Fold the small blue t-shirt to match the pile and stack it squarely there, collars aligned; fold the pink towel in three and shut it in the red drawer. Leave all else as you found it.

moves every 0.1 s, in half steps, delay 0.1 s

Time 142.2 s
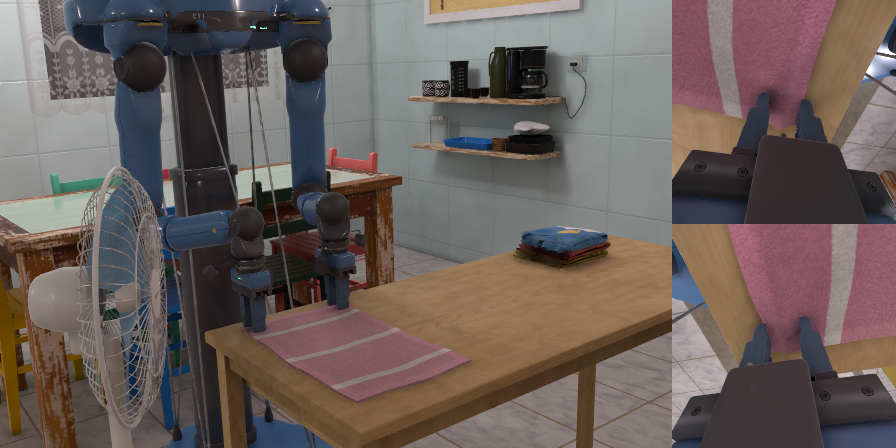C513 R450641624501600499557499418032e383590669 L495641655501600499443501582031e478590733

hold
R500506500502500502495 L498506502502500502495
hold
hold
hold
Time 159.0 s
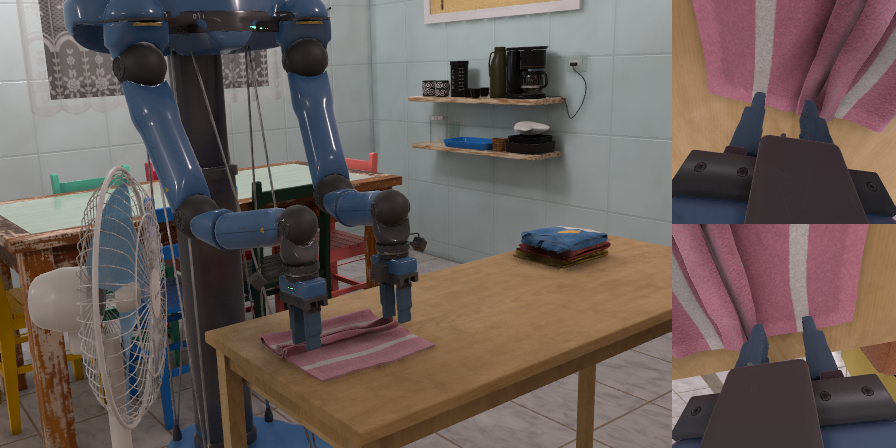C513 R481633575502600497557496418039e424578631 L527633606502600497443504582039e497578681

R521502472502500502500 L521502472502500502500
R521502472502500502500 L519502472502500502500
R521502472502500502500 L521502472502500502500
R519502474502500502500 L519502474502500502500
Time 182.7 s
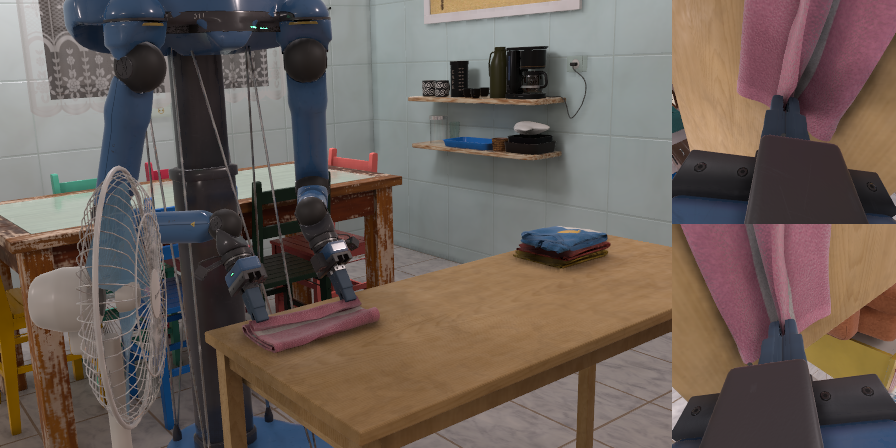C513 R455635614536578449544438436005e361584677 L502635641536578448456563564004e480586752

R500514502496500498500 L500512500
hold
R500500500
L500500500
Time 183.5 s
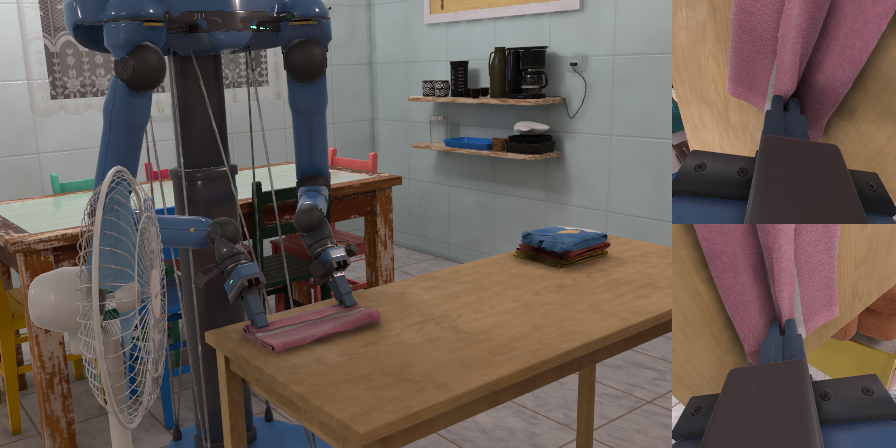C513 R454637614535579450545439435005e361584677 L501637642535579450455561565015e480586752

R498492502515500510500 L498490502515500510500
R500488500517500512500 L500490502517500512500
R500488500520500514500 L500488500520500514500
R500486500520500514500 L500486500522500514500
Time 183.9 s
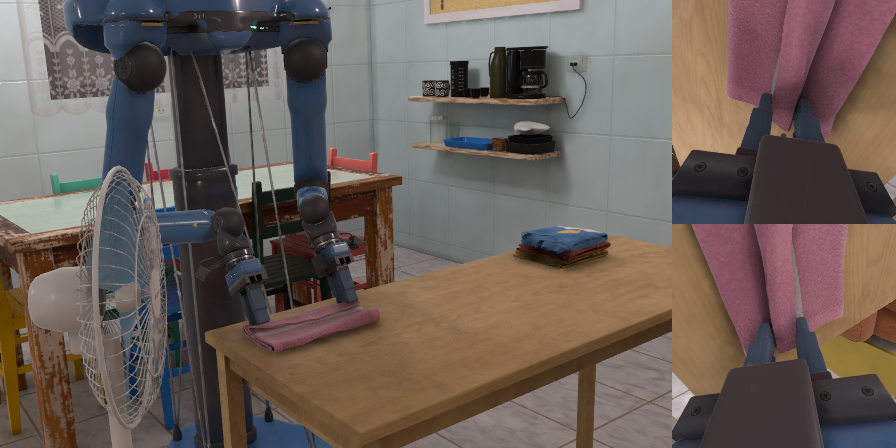C513 R454635614528587460549451428027e368586676 L501635642528587460450549572026e479588745

R500486500522500516500 L500486500522500514500
R500486500524500515500 L500486498522498516500
R502488498522500516500 L502488498522498516500
R502492498520500516497 L502492498522500514497
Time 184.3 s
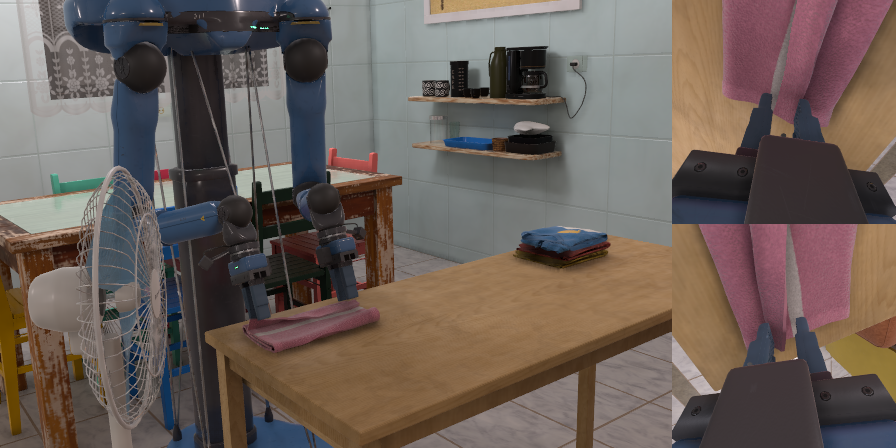C513 R455632614516596477555472421027e378589672 L501631642516596477445528579026e479590735

R504496496520500514500 L504496496520500514500
R505498493517500512500 L505498491517500512500
R511500489517500512496 L508500485517500512496
R514500482517500510489 L512500481517500512489
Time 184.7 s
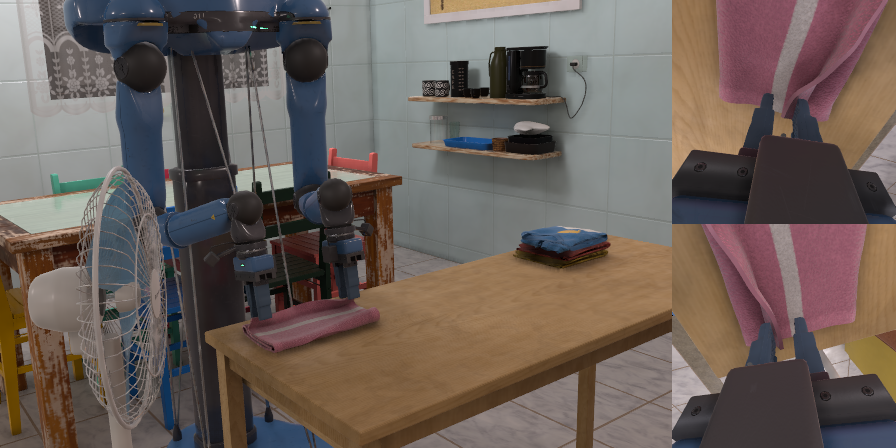C513 R456631613508599489556486419020e388590666 L502631640508599489444514581019e481590723

R519500476515500510500 L513500474515500510500
R523502473513500511495 L515502470515500508495
R525502471513500511500 L517502468513500509500
R523502473511500509500 L519502470511500509500
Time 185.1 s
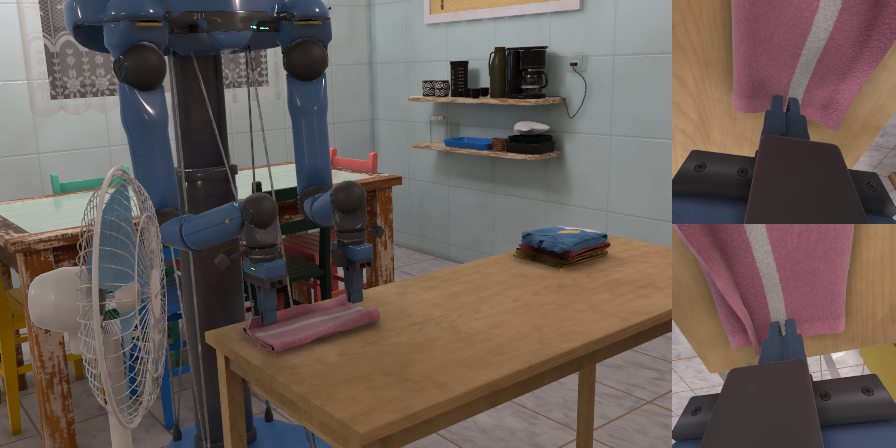C513 R461632607500600500557500418005e400589656 L506632634500600500443500582005e484589709

R514500484 L512502481
hold
hold
hold
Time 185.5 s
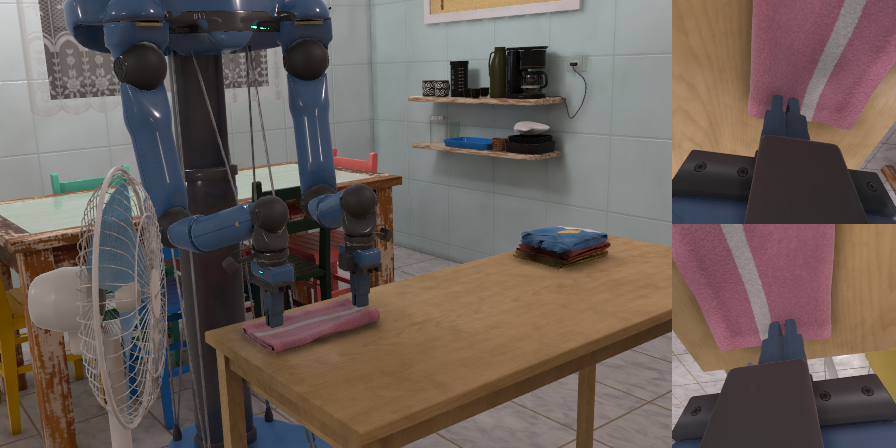C513 R462632605498600502557503418005e403589654 L507632631498600502443497582005e486588705

hold
R500500500502500500500 B499500500
B492498500
R500500500 B480494501
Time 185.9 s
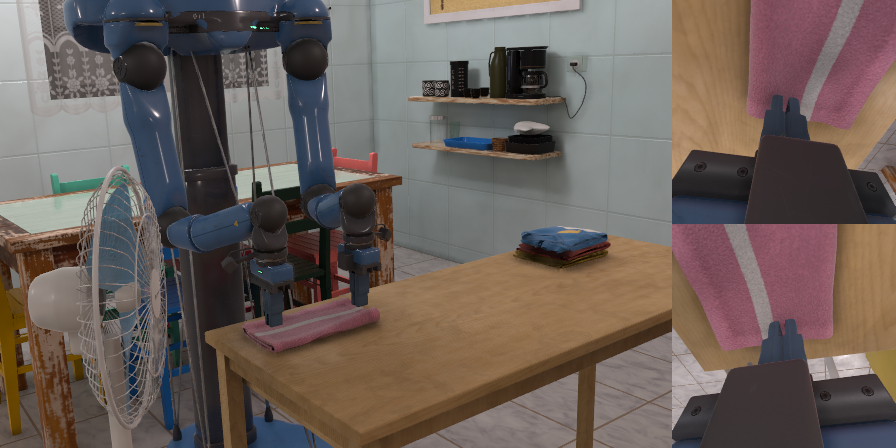C513 R462632605498600503557504418005e402589654 L507632632498600503443497582005e485588706

B467489501
B456485501
B447482501
B443481501
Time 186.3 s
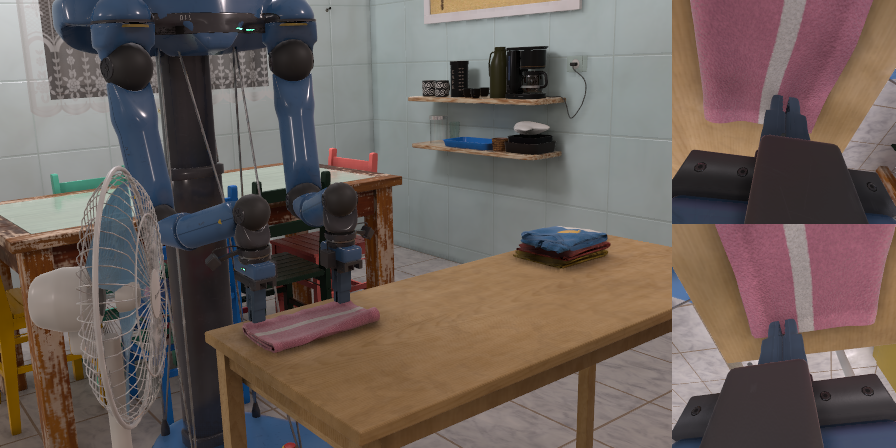C513 R444632620498600503557503418005e388589666 L489632646498600502443497582005e470588718

B443481501
B446482502
B452484502
B461487501
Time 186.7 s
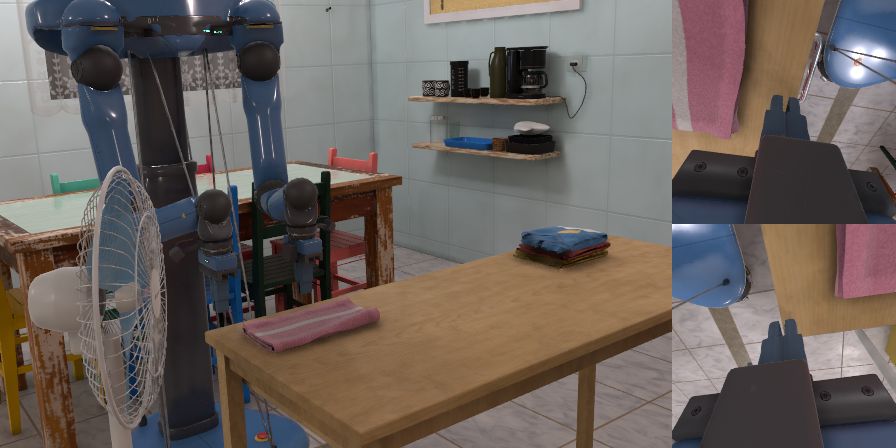C513 R427632633498600503558503418005e367589681 L471632660498600502442497582005e450588734

B472490500
B484494500
hold
hold
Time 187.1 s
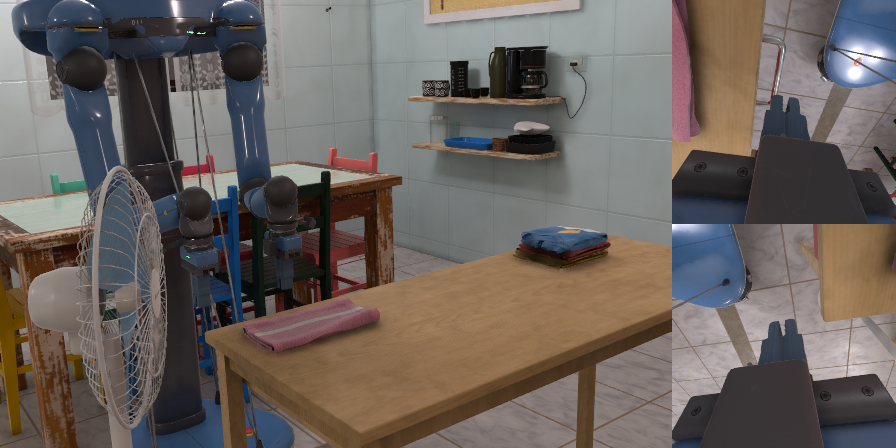C513 R419632639499600502558503418005e360589686 L464632665499600502442498582005e443588739

hold
hold
hold
hold
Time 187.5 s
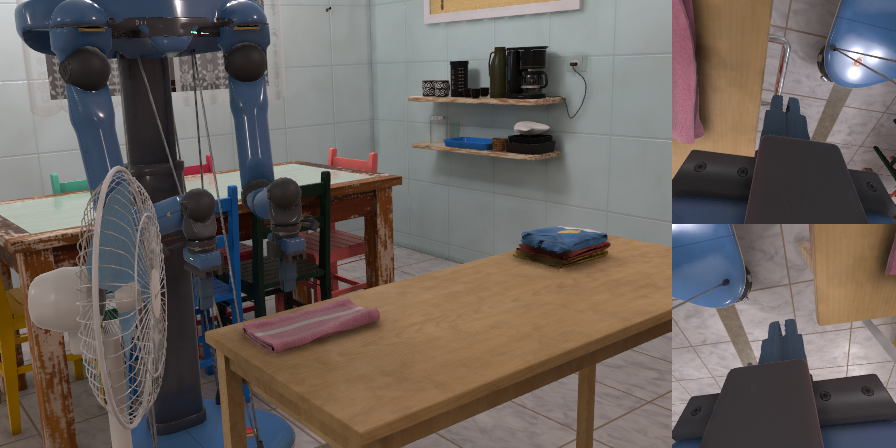C513 R421632638498600503558503418005e361589686 L465632665498600502442497582005e443588738

hold
hold
hold
hold
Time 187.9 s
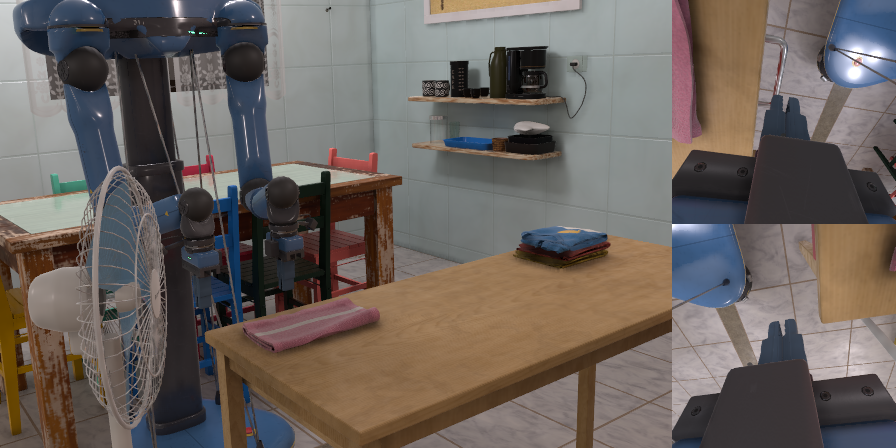C513 R420632638498600503558503418005e361589686 L465632665498600502442497582005e443588739

L499506506496500496527
L499512512491500493500
L500518516487500491500
L502522516485500490500
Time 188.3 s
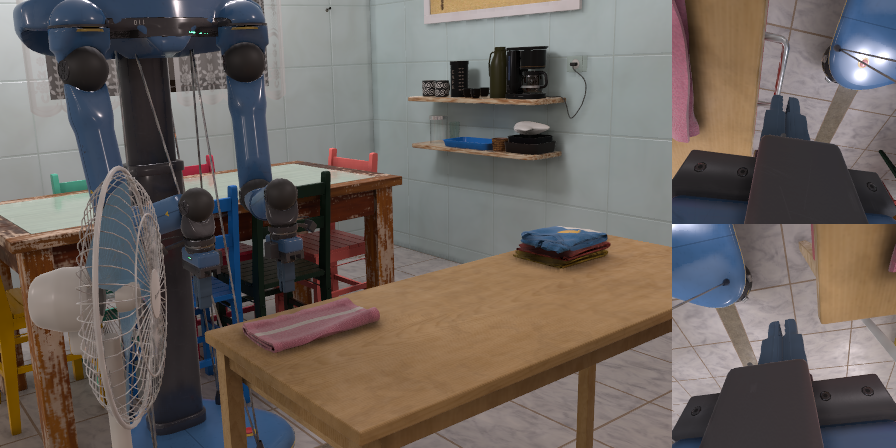C513 R420632638498600503558503418005e361589686 L465635667502600496442504582014e441589744

L502528514483500488500
L502532514480500486500
L503536512478500484500
L505536509478502486500
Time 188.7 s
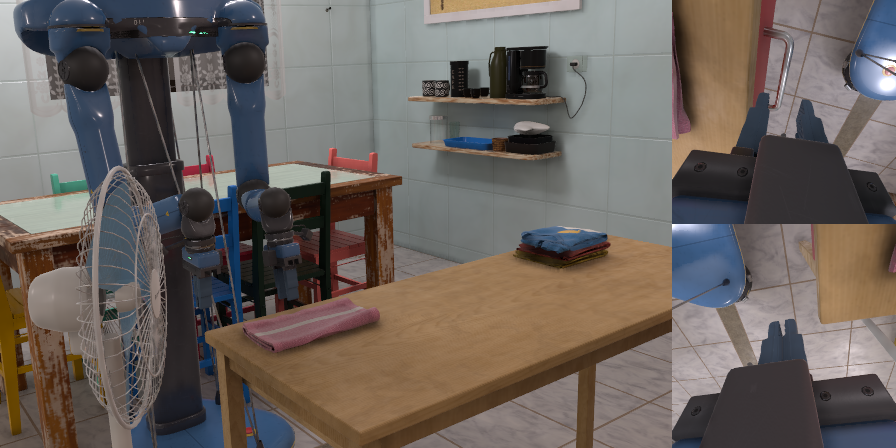C513 R420632638498600503558503418005e361589686 L465642670513598482444522580032e437590757

L505536508480502486500
L507538505480500486500
L506538501483500488500
L506536499485500490500
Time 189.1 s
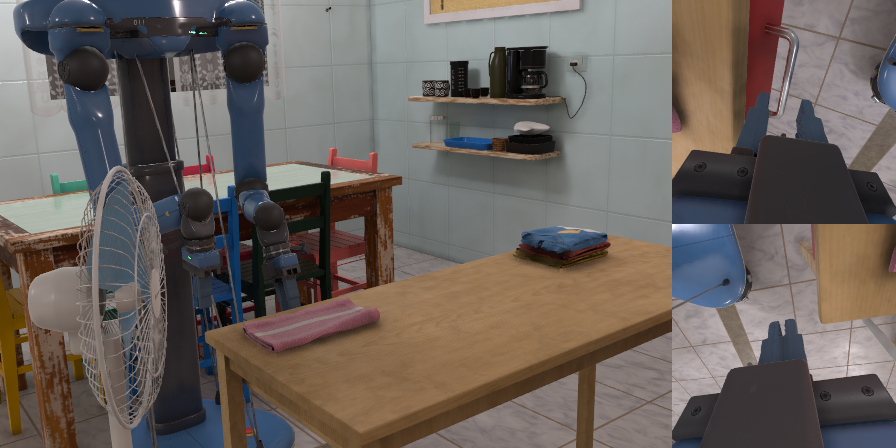C513 R420632638498600503558503418005e361589686 L467650671522592469447538576032e435590767

L508530497485500490500
L506524497487500491500
L502512498
hold
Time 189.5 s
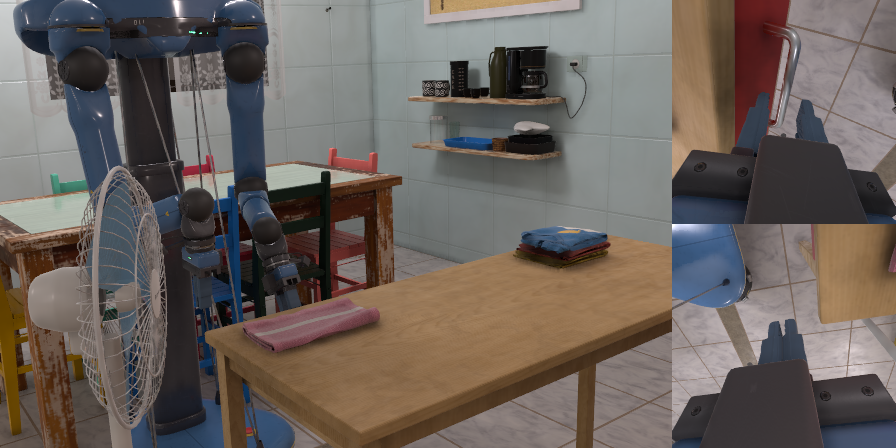C513 R420632638498600503558503418005e361589686 L468655670527588461450548572032e434589770

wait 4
L498500500
hold
hold
hold
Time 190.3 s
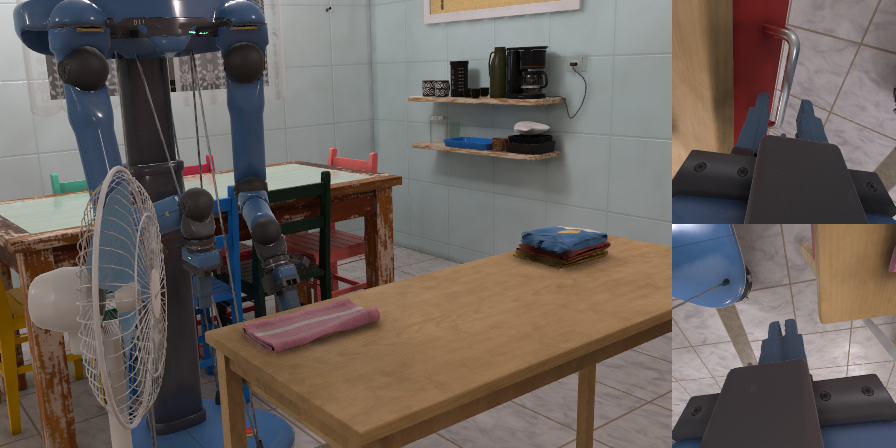C513 R420632638498600503558503418005e361589686 L468655670527588461450548572032e434589770

L502506498
L506516495
L507522491
L507524487
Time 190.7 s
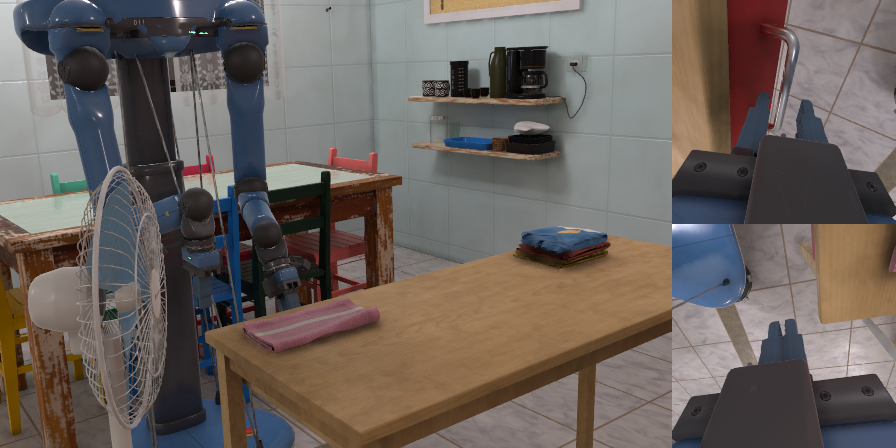C513 R420632638498600503558503418005e361589686 L469659669527588461450548572032e435589768

L507526487
L507526489
L507522491
L505518493
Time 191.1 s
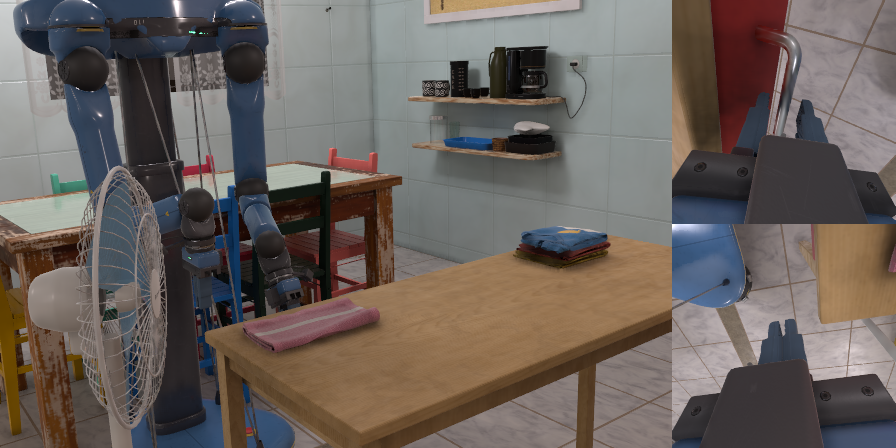C513 R420632638498600503558503418005e361589686 L470664666527588461450547572032e436590764

L504510498
hold
L500500500
L498500500500500500468
hold
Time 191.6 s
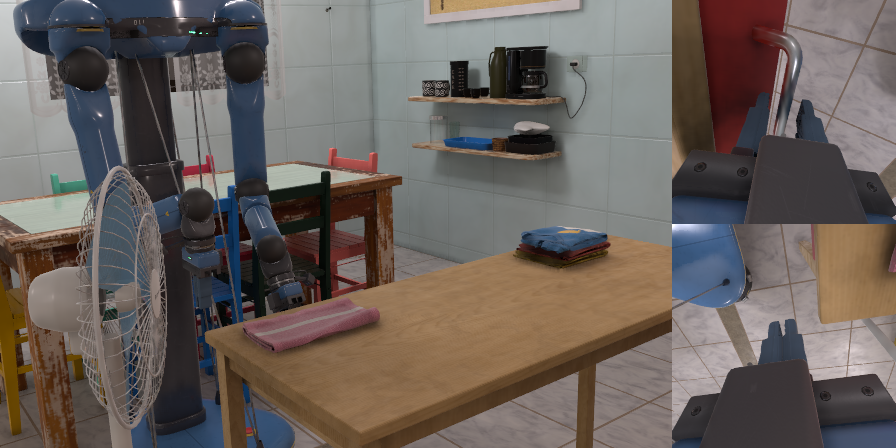C513 R420632638498600503558503418005e361589686 L471665666527588461450548572032e436590763

hold
hold
hold
hold
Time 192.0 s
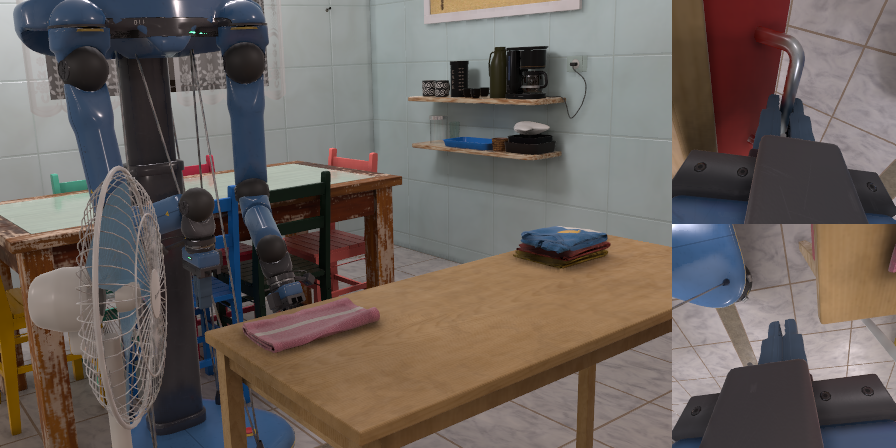C513 R420632638498600503558503418005e361589686 L471665666527588460449548572012e436590763

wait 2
L497502506
L495502511
L490502515504502500500
L485502524504502502500
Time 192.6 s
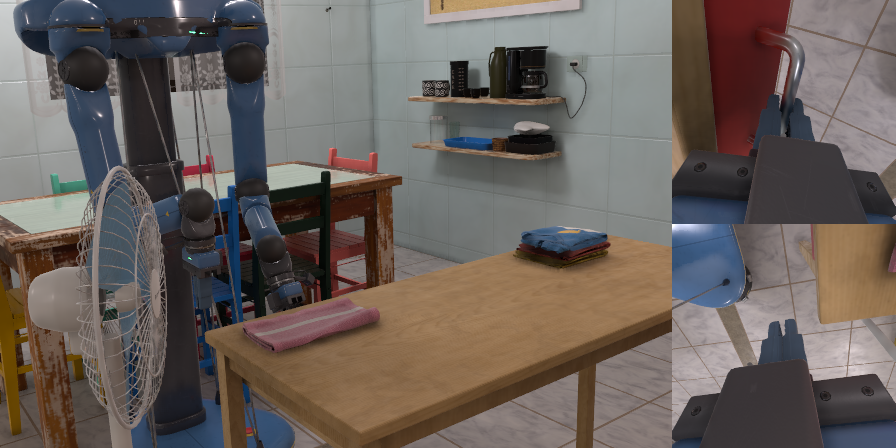C513 R421632638498600503558503418005e361589686 L470665666527588461449548572012e436590764

L479502532506502503500
L476502537508502503500
L472502541509502505500
L469502546511502505500
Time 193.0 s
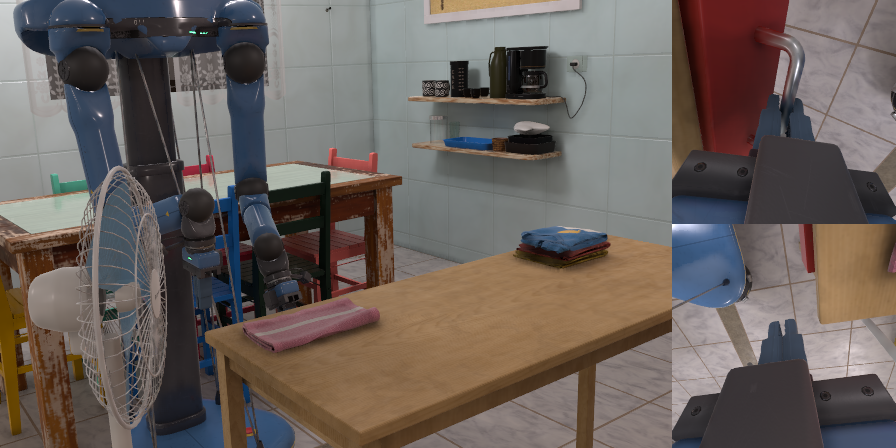C513 R420632638498600503558503418005e361589686 L467665671525589463448545573012e435589768

L465502550511502505500
L466502552511502505500
L464502554511502505500
L464502556511502505500
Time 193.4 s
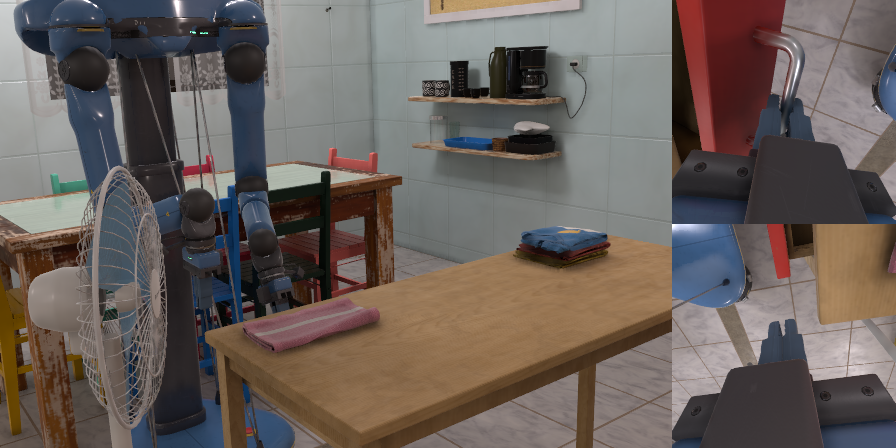C513 R420632638498600503558503418005e361589686 L461665680522592468447539575012e434588775

L464502554513502507500
L464502554513502507500
L466504552511502505500
L467504550511502505500
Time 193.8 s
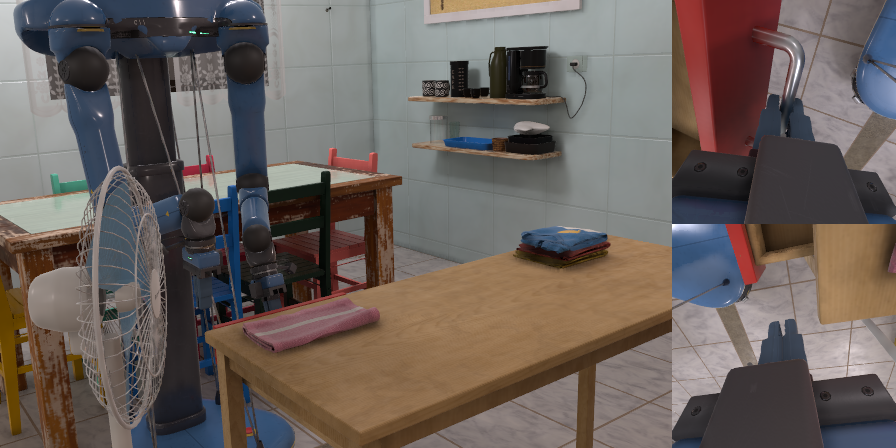C513 R420632638498600503558503418005e361589686 L454665689519594473445533577012e434587782

L469504548511502505500
L471504546511502505500
L474504541509502505500
L476504537509502505500
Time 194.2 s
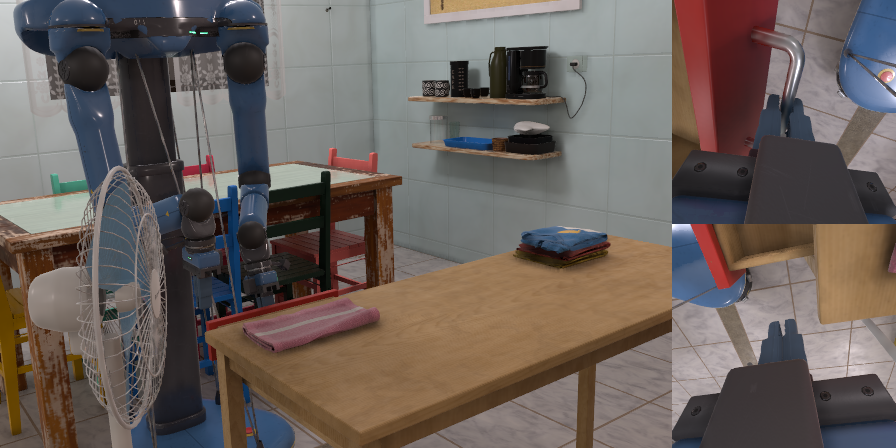C513 R420632638498600503558503418005e361589686 L449665697516596477444528578012e436585787

L480504534508502503500
L481504530506502503500
L485504526506502503500
L486504522
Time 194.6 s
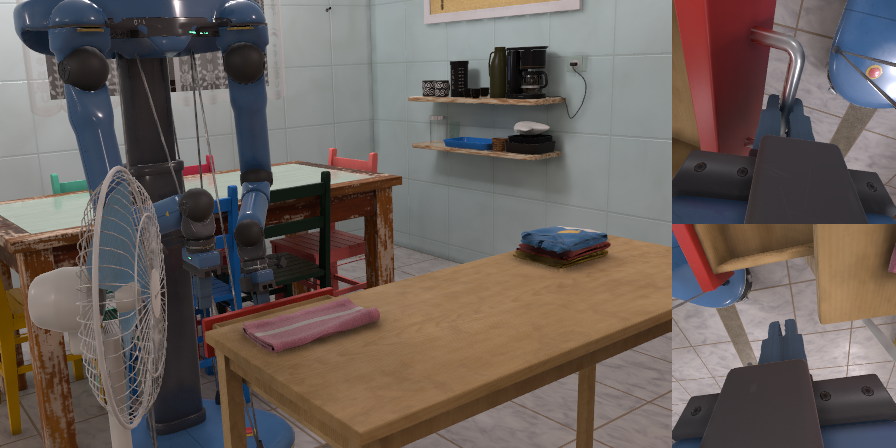C513 R420632638498600503558503418005e361589686 L446665701514597479444525579012e437584790

L490504517
hold
hold
L490504517506502501500
L485504526506502503500
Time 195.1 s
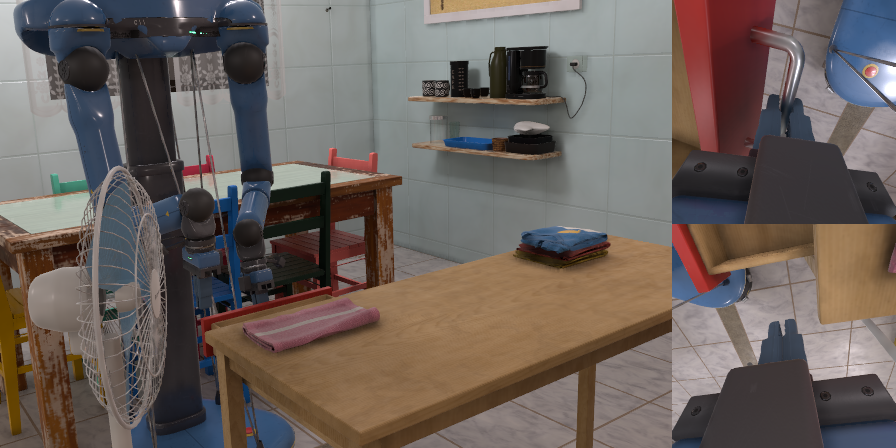C513 R420632638498600503558503418005e361589686 L446665702514597479444525579012e437584790

L481504530508502503500
L479504532508502503500
L478504535508502503500
L478504535508502503500
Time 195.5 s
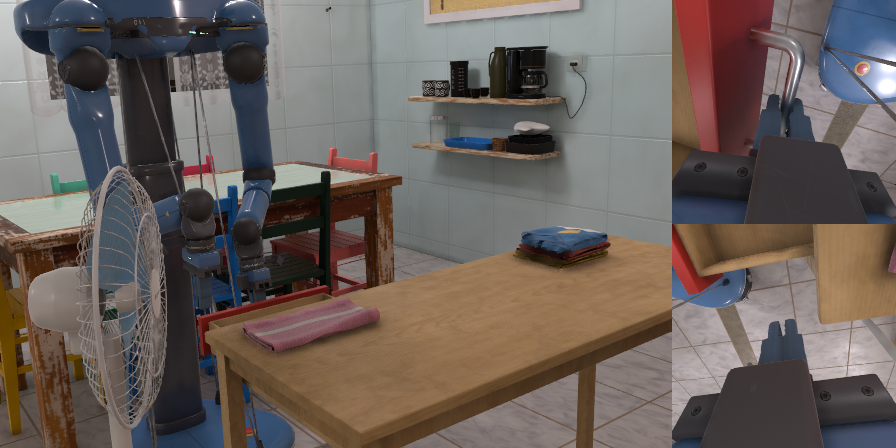C513 R420632638498600503558503418005e361589686 L442665707512598482443521580012e439583793

L478504535509502505500
L479504532
L483504530506502503500
L485504528506502503500
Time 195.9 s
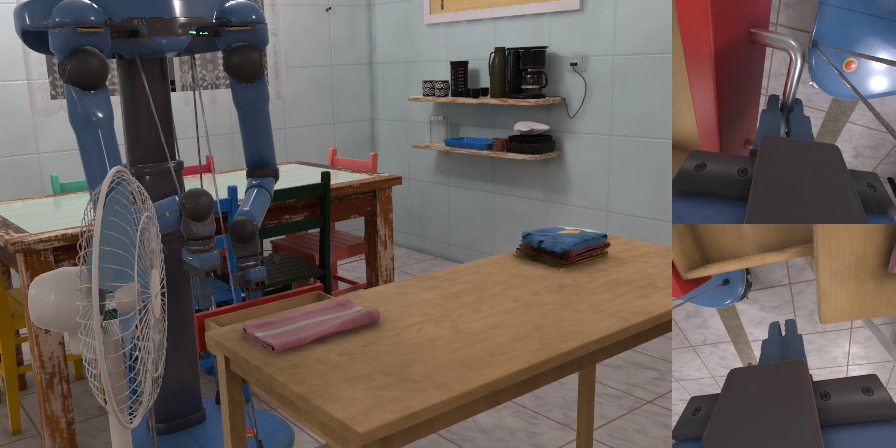C513 R420632638498600503558503418005e361589686 L439665711510598485443518580012e442581796

L487504524506502503500
L488504521
L488504519
L490504517
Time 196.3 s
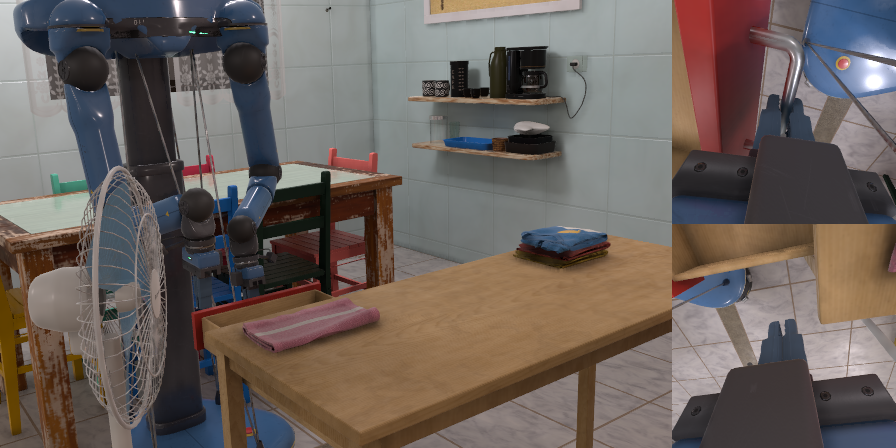C513 R420632638498600503558503418005e361589686 L437665714509599486443517580012e444581797

hold
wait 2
L495504511504502502518
hold
hold
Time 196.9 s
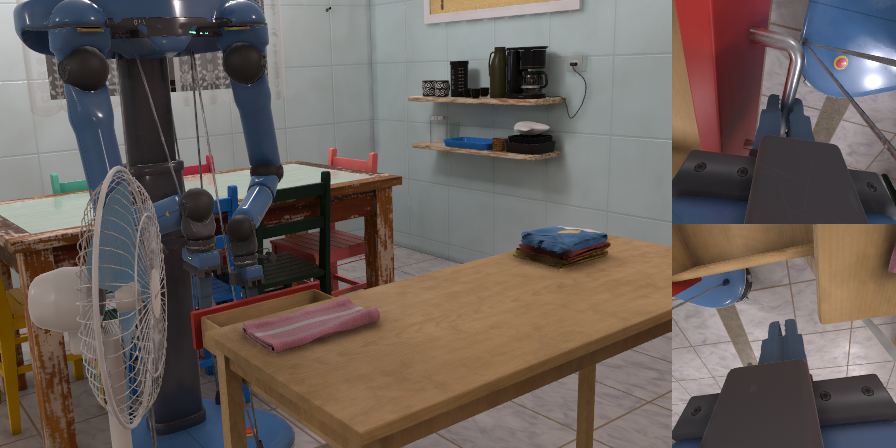C513 R420632638498600503558503418005e361589686 L437665714509599486443516580012e444581797

hold
hold
hold
R502500498500502500540 L500494500
